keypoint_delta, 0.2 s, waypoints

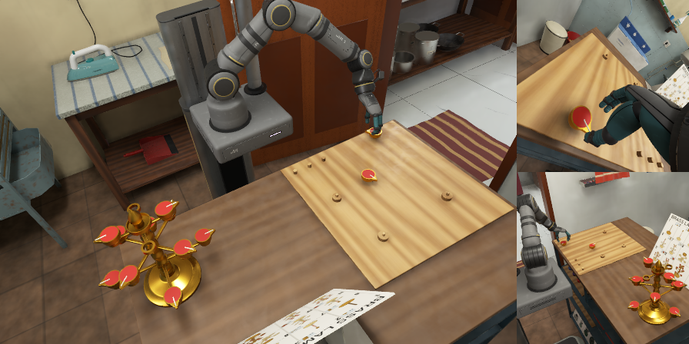R 295 765 925, 0 100 0, 22 0 -97, 49, tips 12 8 105, 17 70 105, 3 70 106. Base. Camera 830, -9 71 70, 99 12 0

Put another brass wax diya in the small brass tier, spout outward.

R515518504502501495499501506t500503500i500496500m500496500 B500500500
